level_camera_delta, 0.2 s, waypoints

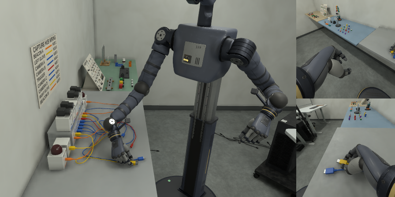R -47 763 953, 61 79 -6, -10 0 -100, 0, tips 17 34 124, 16 59 125, 5 40 64, -9 38 59, -20 38 54. L 423 535 852, -49 85 19, 36 0 93, 17, tips 15 -24 124, 15 -69 126, 6 -43 74, -9 -40 66, -21 -39 60. Base. Camera 776, 2 40 92, 100 -5 0

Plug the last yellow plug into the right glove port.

R500496500500500500499t502525490i504476489m500500500r500500500l499500500 L500500500500500500501t500500500i500500500m500500500r500500500l500500499 B500500500
